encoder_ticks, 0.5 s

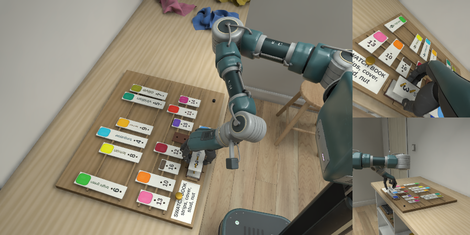R joints 86 24 -103 131 44 -99 112, 406 14 69, 0 -4 -100, 100 -10 0, 35, tips 14 21 124, 23 71 125, 6 71 125, -10 43 56, -22 41 51. Torso joints 702. Base. Camera 442 506 815, 6 -65 -75, -98 -17 7
3023,2325,881,3537,2552,921,3327,35,14,21,124,23,71,125,6,71,125,-10,43,56,-22,41,51,702,0,0,2048

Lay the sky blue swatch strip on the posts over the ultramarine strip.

3015,2322,860,3532,2532,931,3337,20,16,38,121,23,63,123,6,62,122,-10,43,55,-21,41,51,701,0,0,2048
